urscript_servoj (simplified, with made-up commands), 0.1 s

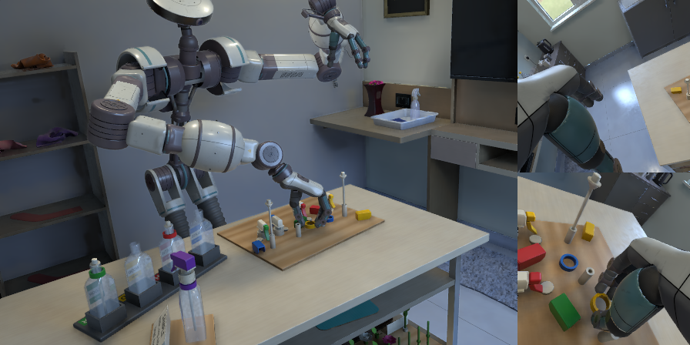R joints 102 42 -106 102 59 -38 35, 719 -66 47, -1 1 -100, 77 64 0, 27, tips 21 32 153, 33 80 154, 9 80 154. L joints 78 71 -21 128 77 -102 44, 545 365 468, 0 0 -100, -100 0 0, 119, tips 21 14 152, 30 -130 154, 6 -130 154. Torso joints 508. Base. Camera 1637 -1059 656, -72 63 -31, 68 73 -9
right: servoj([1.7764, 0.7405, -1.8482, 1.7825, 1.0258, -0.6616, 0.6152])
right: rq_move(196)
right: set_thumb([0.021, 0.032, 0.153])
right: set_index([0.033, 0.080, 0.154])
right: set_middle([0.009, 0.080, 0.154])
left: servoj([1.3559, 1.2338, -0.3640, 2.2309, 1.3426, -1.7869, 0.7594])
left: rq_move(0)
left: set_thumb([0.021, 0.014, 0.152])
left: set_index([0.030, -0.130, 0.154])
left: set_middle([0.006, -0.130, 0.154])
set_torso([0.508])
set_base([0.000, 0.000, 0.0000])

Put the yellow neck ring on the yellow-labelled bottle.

right: servoj([1.8510, 0.7629, -1.8450, 1.8257, 1.0992, -0.7007, 0.5935])
right: rq_move(228)
right: set_thumb([0.022, 0.039, 0.152])
right: set_index([0.034, 0.078, 0.154])
right: set_middle([0.009, 0.078, 0.154])
left: servoj([1.3590, 1.2331, -0.3636, 2.2314, 1.3433, -1.7892, 0.7600])
